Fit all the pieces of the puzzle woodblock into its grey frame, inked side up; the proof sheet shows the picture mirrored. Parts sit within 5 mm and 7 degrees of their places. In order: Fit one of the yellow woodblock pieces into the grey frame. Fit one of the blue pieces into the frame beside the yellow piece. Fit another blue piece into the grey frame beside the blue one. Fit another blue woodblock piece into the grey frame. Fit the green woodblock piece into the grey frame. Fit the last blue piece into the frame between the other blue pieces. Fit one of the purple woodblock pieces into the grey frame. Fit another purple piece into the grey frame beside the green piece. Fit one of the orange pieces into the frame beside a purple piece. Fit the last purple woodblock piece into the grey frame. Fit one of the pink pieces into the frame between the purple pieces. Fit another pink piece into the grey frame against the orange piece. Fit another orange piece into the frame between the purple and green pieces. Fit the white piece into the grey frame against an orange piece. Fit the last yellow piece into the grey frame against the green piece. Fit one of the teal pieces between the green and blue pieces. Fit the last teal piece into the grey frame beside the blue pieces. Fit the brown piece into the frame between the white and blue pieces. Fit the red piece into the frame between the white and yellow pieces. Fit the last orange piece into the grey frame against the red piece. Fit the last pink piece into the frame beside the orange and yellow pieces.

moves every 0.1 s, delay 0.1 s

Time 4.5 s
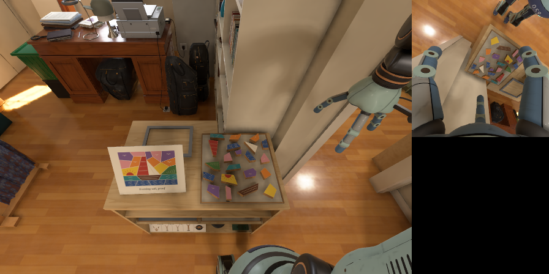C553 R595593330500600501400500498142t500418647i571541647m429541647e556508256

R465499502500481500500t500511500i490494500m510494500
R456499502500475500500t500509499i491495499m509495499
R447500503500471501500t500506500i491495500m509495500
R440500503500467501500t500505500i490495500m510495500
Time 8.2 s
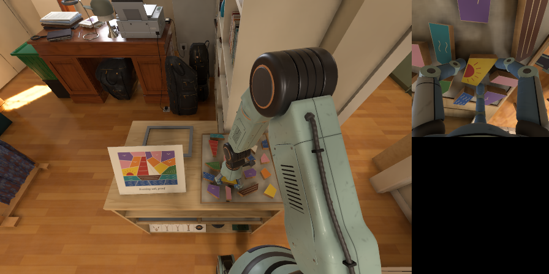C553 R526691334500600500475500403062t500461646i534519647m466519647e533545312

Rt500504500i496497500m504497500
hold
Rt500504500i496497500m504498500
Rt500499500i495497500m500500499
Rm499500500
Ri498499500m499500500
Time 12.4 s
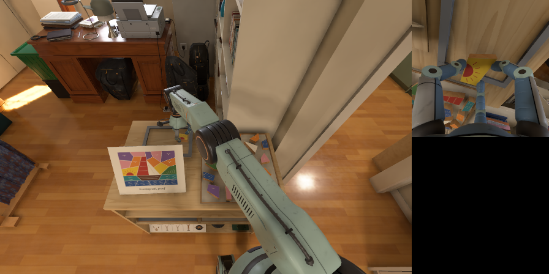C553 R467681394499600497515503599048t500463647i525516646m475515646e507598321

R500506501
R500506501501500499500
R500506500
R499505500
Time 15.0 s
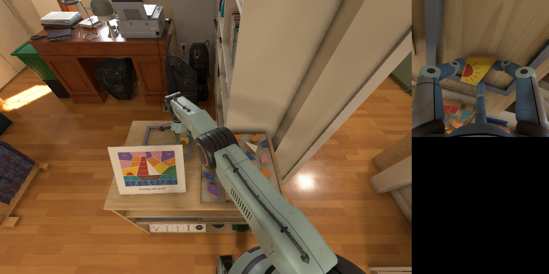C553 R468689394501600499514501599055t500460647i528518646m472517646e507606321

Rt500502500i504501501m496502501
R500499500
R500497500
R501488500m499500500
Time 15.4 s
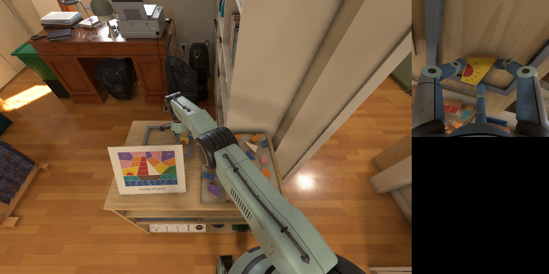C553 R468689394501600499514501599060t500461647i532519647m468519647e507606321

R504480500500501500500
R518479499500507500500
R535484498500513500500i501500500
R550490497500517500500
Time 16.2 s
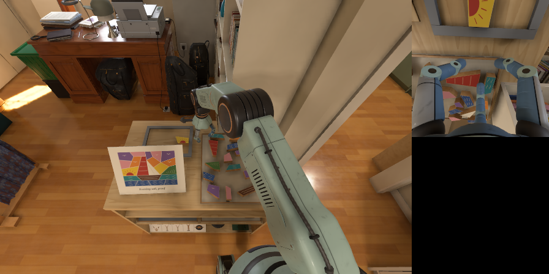C553 R499680392500600500551500586060t500462647i533519647m468519647e521573323

R562500496500522499500
R562500496500523499500
R562500496500522500500
R562500496500522500500
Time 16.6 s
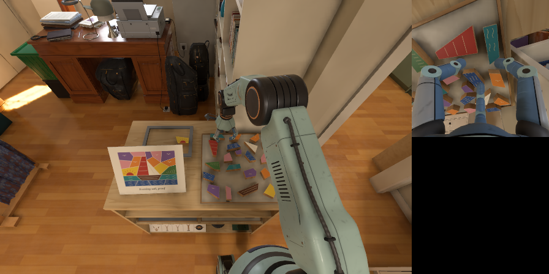C553 R526680390500600500577500564060t500462647i533519647m468519647e536564323

R563500496500523499500
R562500496500523499500
R560500495499522500500
R558500496500521500500
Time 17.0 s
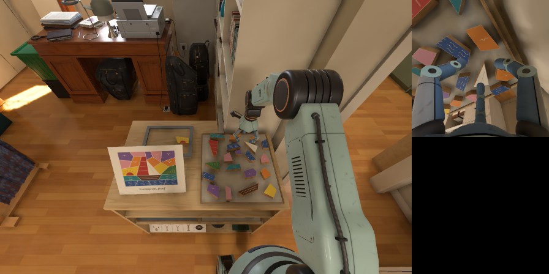C553 R554680388500600500594500534060t500462647i533519647m468519647e551561323

R552501497500518499500
R543502497500515499500
R535504498500513499500
R523508499500508499500
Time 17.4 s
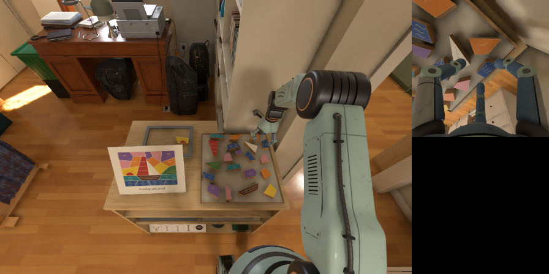C553 R575681386499600500600501508060t500462647i533519647m468519647e563561322

R512512499500504500500
R504509500500502500500
hold
R500500500
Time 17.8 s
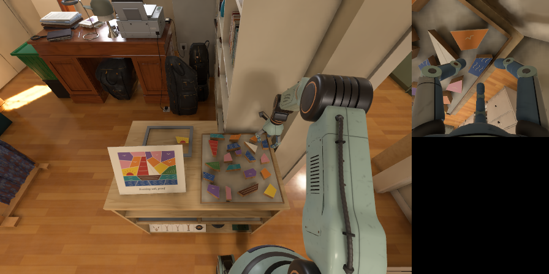C553 R580685386500600500600500501060t500462647i533519647m468519647e567564323

hold
Rt500506500i495498500m504497500
R501502499
R502504499t500506500i495498500m504497500
R502505499t500503499i496498499m503498499
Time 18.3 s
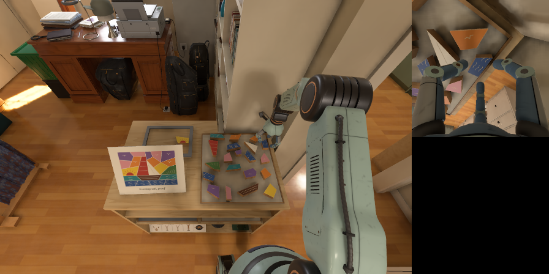C553 R580685386500600500600500502052t500467647i529517647m470517647e567564323

R502505499t500507498i492495498m508495498
R501507499t500501500i500499500m501500500
R501510499t500499501
R500510500t500497501i503502501m497502501
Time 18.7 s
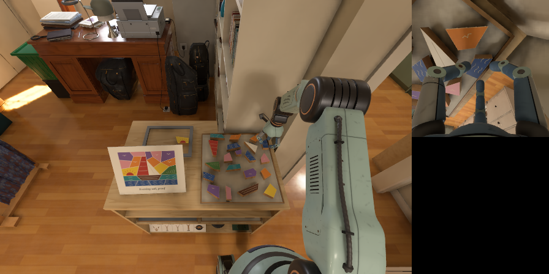C553 R581688385500600500600500502042t500471646i525514646m475514646e568566324

R500508500
hold
hold
hold
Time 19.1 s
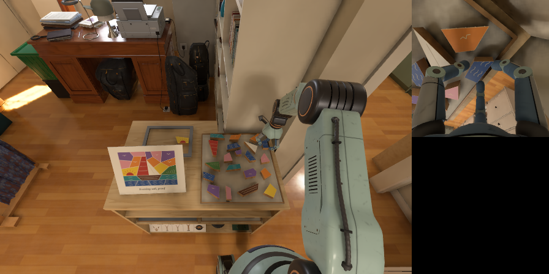C553 R581691385500600500600500502047t500469647i527516647m473516646e568568325

Rt500505500i496497500m504498500
hold
Rt500505500m504497500
Rt500500499i501500500m504497500
Ri501500500m504497500
Rm504497500
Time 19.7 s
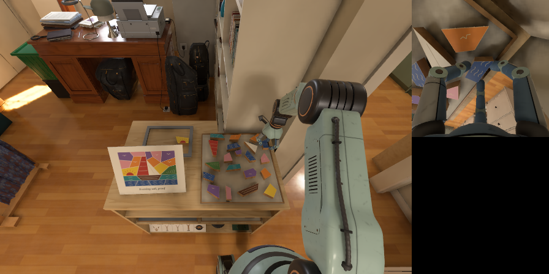C553 R581691385500600500600500502041t500472647i524514647m476515647e568568325

Rt500501500i499499500m501499500
Rt500505499i494497498m504497498
Rt500509497i490494496m507495496
Rt500508498i492495497
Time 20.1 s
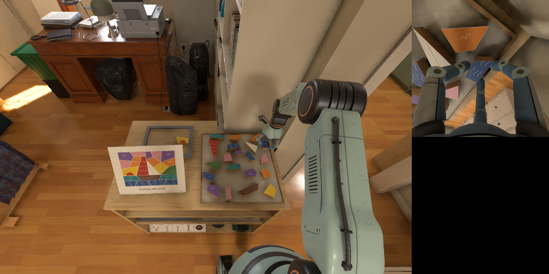C553 R581691385500600500600500502039t500471647i524514647m479513647e568568325

R500494500t500508498i495495498
R500484501i499495500m502495499
R492477500500496500500i500495500
R478476498500491500500m500494499
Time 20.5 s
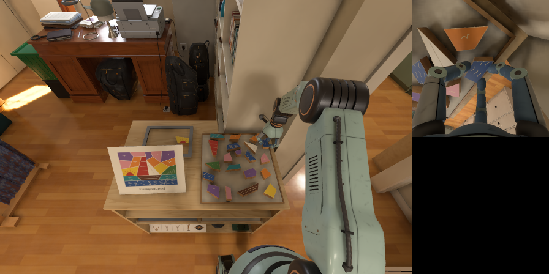C553 R581689385500600500600500502032t500472647i518513645m483513645e568566324

R462480497500485500500
R448490497499479500500
R440497497499476500500i501494499m500494499
R437500496499475500500
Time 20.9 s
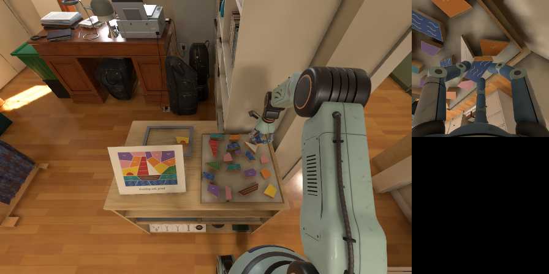C553 R566679384500600500597500523032t500471647i519513646m483512645e559558322

R437500495499475500500
R437500496499475501500i501495499m499494500
R438500496499475501500t500508497i496497498m504496498
R437500496498475501500
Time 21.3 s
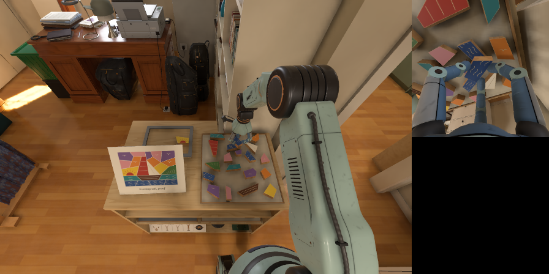C553 R538679383501600499582500558033t500471647i519512645m483512645e544557321

R438500496498476501500
R437500496499475501500
R437500496499475501500
R438500496499475501500
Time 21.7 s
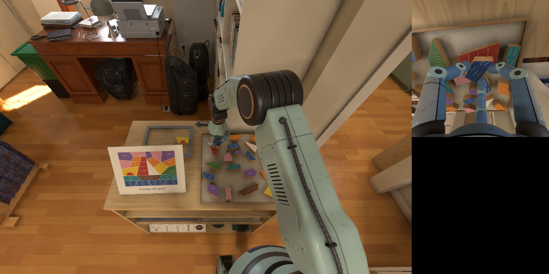C553 R510679381501600497554502584032t500472647i518513645m484513645e528561320

R440500496499476502500i498495498m503494498
R445500496499478502500
R452501497499481501500
R459501498500484501500i497496499m503496499
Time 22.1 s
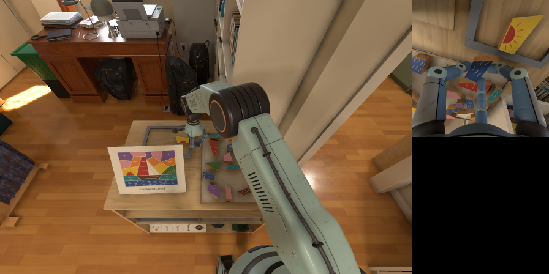C553 R484679379501600496521504598032t500471647i518512645m483512645e515568318

R470504498500488501500
R482508499500493501500
R491509500500496501500
hold
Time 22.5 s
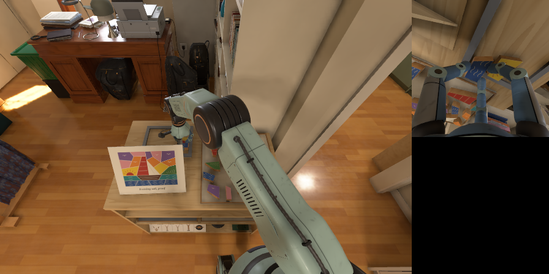C553 R470681379502600496502504600032t500471647i518513645m484513645e507575317

hold
R500500500
hold
R500501499
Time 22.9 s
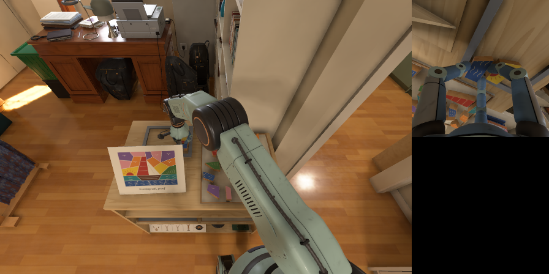C553 R469682379501600496500504600032t500471647i518513645m484513645e507576317

R500503499502501500500m503495498
R500505499
R500505500
R500506500
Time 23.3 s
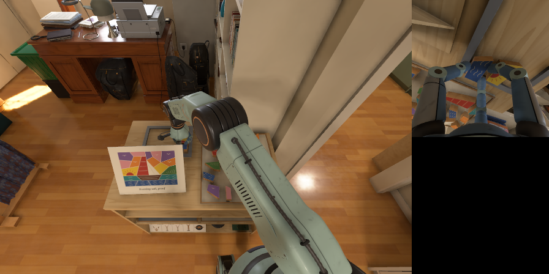C553 R469684378501600497501503600032t500471647i518513645m484513645e507576317

R500506501
R500506500
R500505500
R500505500
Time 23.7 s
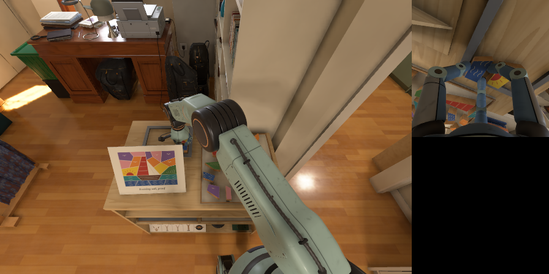C553 R469686378501600497501503600032t500471647i518512645m484513645e506578317

R500505500
R501505500
R502504498
R502503498
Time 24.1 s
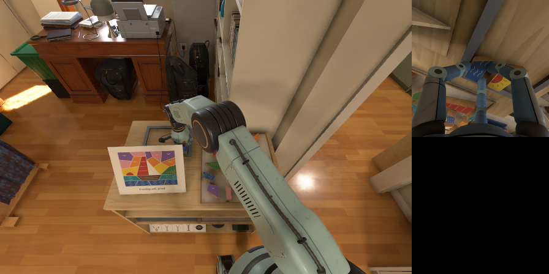C553 R470689378501600497501503600032t500471647i518512645m484513645e506579318

R501502498
R501502499
hold
R500501500
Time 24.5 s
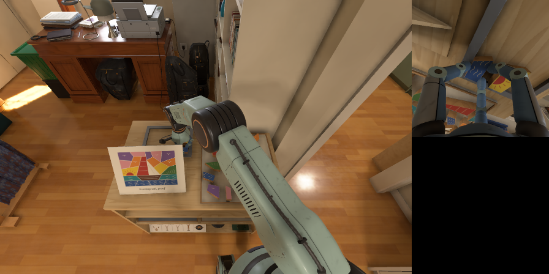C553 R470689378501600497501503600032t500471647i518513645m484513645e506579318

hold
hold
Rt500506498i497497498
Rt500503499i499498499m501498499
Rt500499500i501500500m499500500
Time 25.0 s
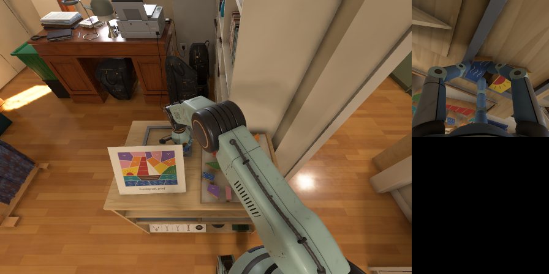C553 R470690378501600497501503600031t500471647i518513645m484513645e506579318

Rt500497500i503501500m498501500
Rt500496500i505502500m496502500
Rm496502500
Rt500499500
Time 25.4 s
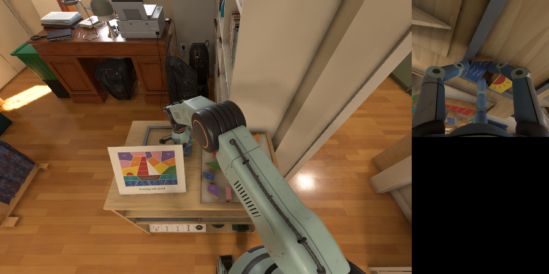C553 R470690378501600497501503600038t500468647i521514645m481514645e506579318

Rt500501500i503502501m495502501
Ri504501501m494501501
hold
R500498500i503500501m496500501
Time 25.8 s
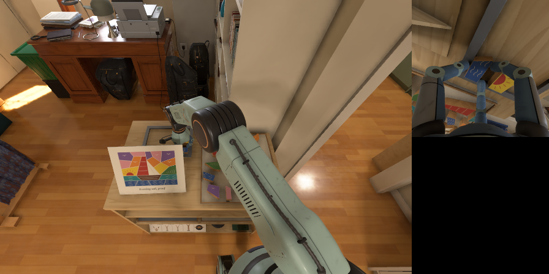C553 R470690378501600497501503600044t500468647i524516646m476516646e506579318

R500492500
R501484500500501500500i502500501
R510479499500504500500m499500500
R524480497500508500500
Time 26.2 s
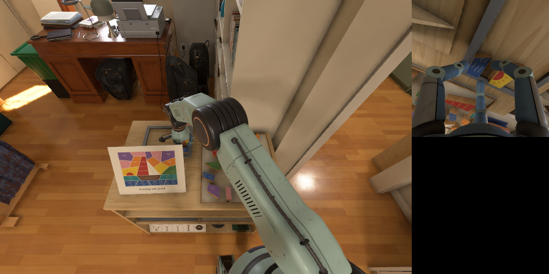C553 R471685378501600498503502600047t500468647i527515647m473516647e507576317

R538487495500512500500
R549494494501516499500
R555498493501518499500
R558499493500519500500
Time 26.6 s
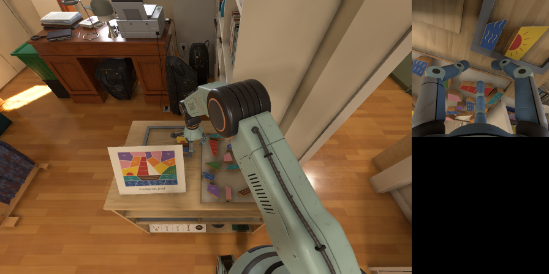C553 R489680375501600499523501597047t500468647i527515647m473516647e515564317

R558500493500520500500
R557500493500519499500
R558500493500519499500
R557500493500519500500
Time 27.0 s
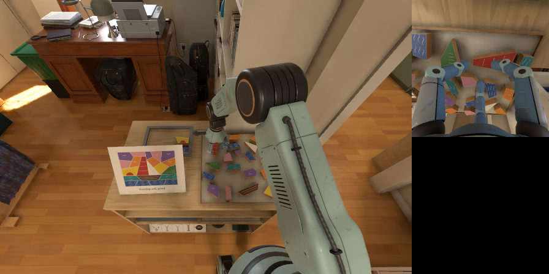C553 R514680372500600499550501587047t500468647i527515647m473516647e529555317

R556500493500519500500
R556500493500519499500
R553500493501518499500
R547500494501515499500
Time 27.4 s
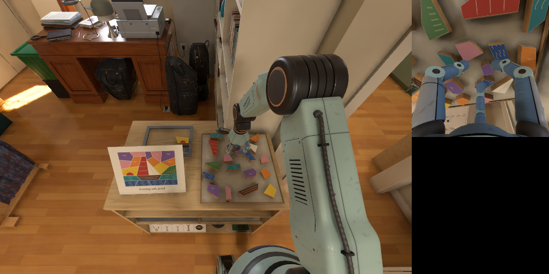C553 R539680369500600500573501568047t500468647i527515647m473516647e543550317

R539501495500513500500
R533503496500511500500
R523507498500507499500
R512511499500504499500
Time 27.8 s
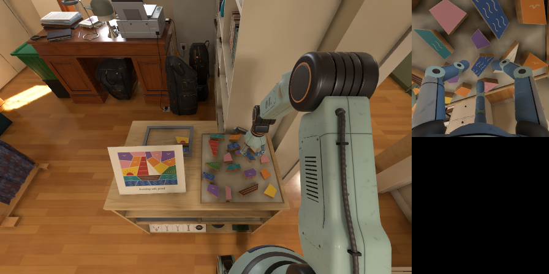C553 R555681367499600500584500554047t500468647i527515647m473516647e553548316

R505510499
R502504500500501500500
hold
hold
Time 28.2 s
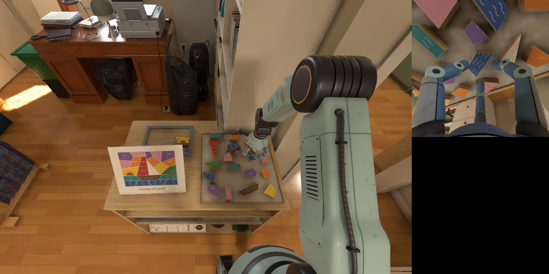C553 R558684367500600500586500551047t500468647i527515647m473516647e555551318

R498505500
R498509500
R499511500
R500511500
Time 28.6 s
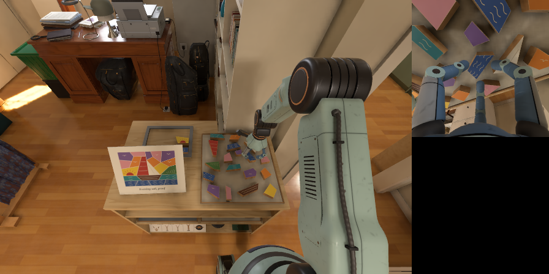C553 R557687367500600500586500551047t500468647i527515647m473516647e555552319

R500510500
R500507500
R500504500
hold
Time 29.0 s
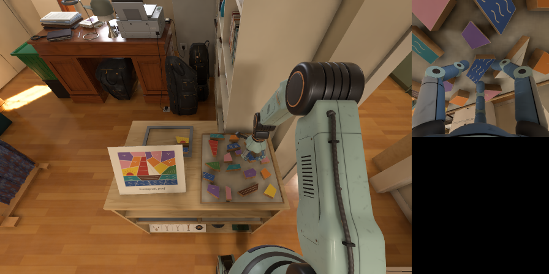C553 R557691367500600500586500551047t500468647i527515647m473516647e555555320

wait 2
Rt500505500i495498500m504498500
hold
Rt500505500i495497500m504498500
Rt500500499i498499500m504497500
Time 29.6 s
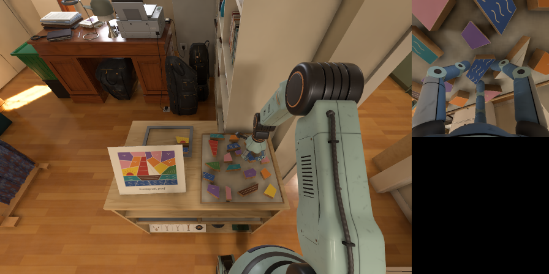C553 R557691367500600500586500551042t500471647i525515647m475515647e555555320

Ri500499500m504497500
Rm505497500
Rt500503500i497498499m501499499
Rt500507498i493495497m504497497
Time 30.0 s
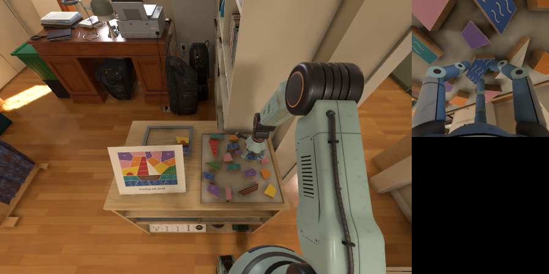C553 R557691367500600500586500551039t500470646i524514647m478513647e555555320

Rt500509498i491494496m506495497
Rm506495497
R500494500i496495499m505494498
R500485500i499495499m503494498
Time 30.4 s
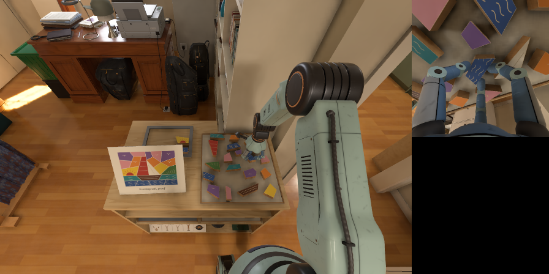C553 R557691367500600500586500551033t500471647i518512645m481513645e555555320

R495478500501495500500i496495498m503496498
R486475501501485500500
R477479502500473500500
R470489502500465500500
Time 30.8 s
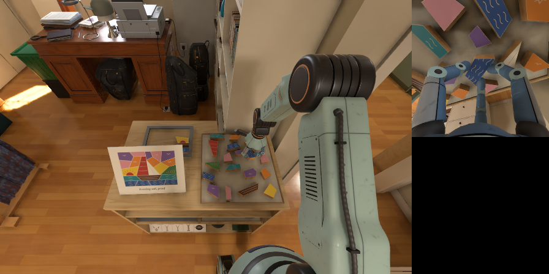C553 R554682367500600502580499560032t500471647i517512645m483512645e553549317

R466496503500461500500
R465499503500459500500
R466500502500459500500
R465500502501459500500
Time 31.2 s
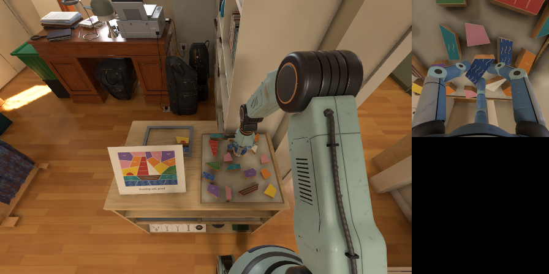C553 R540679368500600501534499594031t500471647i517512645m483512645e545548316

R465500502501459500500
R465500503501459500500
R465500503500458500500
R465500502500458500500
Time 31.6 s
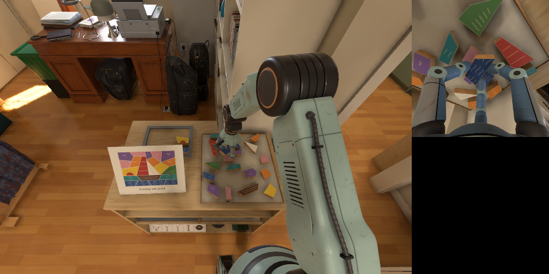C553 R525679369500600502472498596031t500471647i517512645m483512645e536549315

R465500502501459500500
R464500502501458499500
R465500503501459499500i497495498m502495499
R465500503501459500500
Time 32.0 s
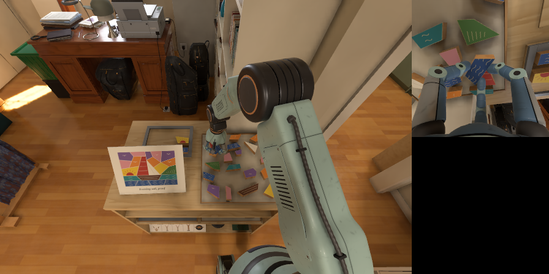C553 R509679370500600503420498560031t500471647i517512645m483512645e528552315

R465500502500458500500
R465500502501458499500
R465500503501459499500
R465501502501459499500
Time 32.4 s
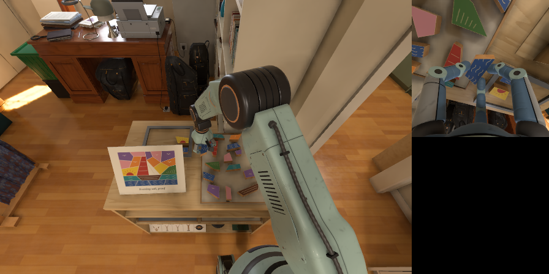C553 R493679372499600504400499501031t500471647i517512645m483512645e520555314

R465500503501458499500
R465500503501459499500
R465500502501459499500
R465501502501459499500
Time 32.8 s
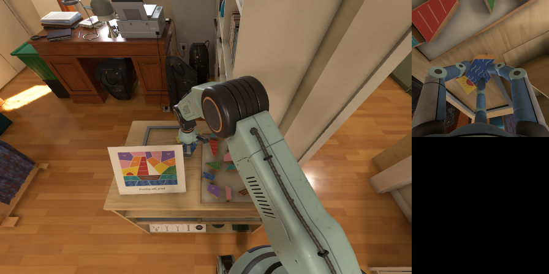C553 R480679373499600504414502448031t500471647i517512645m483512645e512561313

R466500503501460499500
R470500502500464499500
R474500502500468499500
R477501502501473499500
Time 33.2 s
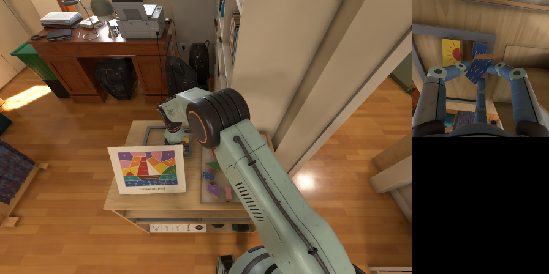C553 R463679374499600505465504406031t500471647i517512645m483512645e504567313

R482504501501480499500
R488509500501487500500
R494509501501492501500i498494498m501495499
R498504500500497500500
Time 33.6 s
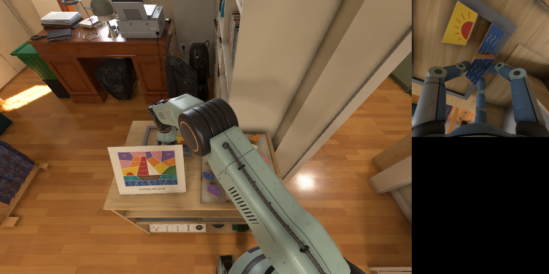C553 R456681374499600505496505400031t500471647i517512645m483512645e500573312

R500500500
hold
hold
R500501500
R500503499501499501500
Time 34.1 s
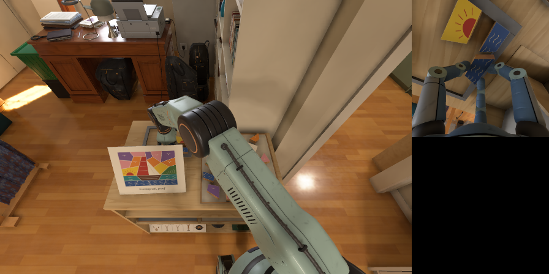C553 R455682374499600505499505400032t500471647i517512645m482512645e500574312

R501505498
R501505499
R500506500
R500506500
